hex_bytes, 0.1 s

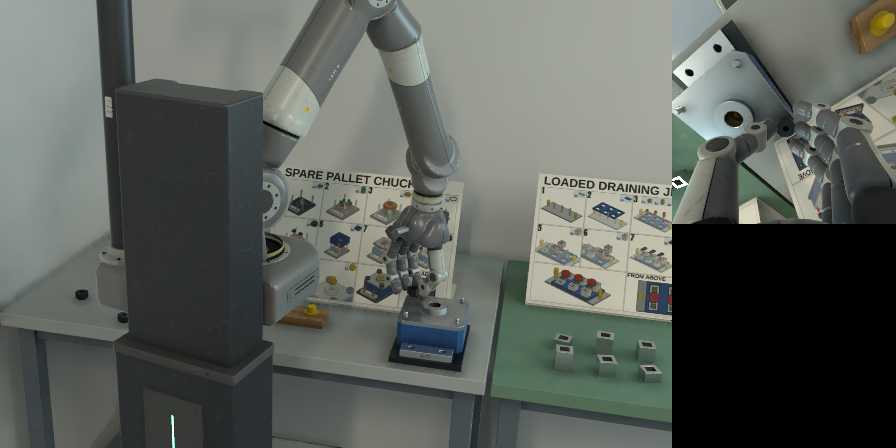R 184 723 1651, -6 100 6, -63 -8 77, 23, tips 0 -22 175, 30 20 178, 0 24 179, -30 19 178. Base. Camera 1575, 1 34 94, 100 -3 0

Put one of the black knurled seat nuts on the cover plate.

80E8017FF7F97CDA99F33800800800800800800800800800800800800800800800
